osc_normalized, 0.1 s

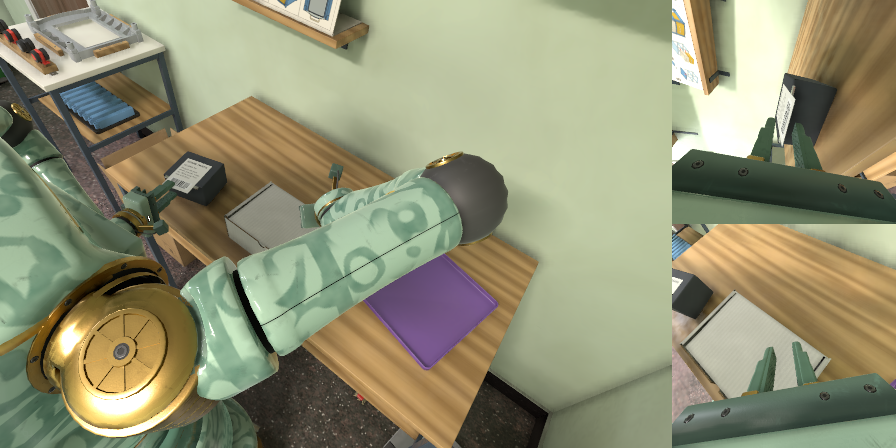R 526 -145 144, 48 42 -77, 67 -74 1, 24. L 426 236 83, 98 16 -13, -13 -2 -99, 25. Base. Camera 31 -388 779, 59 24 -77, 49 -87 11

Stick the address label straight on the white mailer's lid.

[0.000, 0.000, 0.000, 0.000, 0.000, 0.000, 0.56, 0.025, 0.004, -0.004, 0.000, 0.000, 0.000, 0.55, 0.000, 0.000, 0.000]
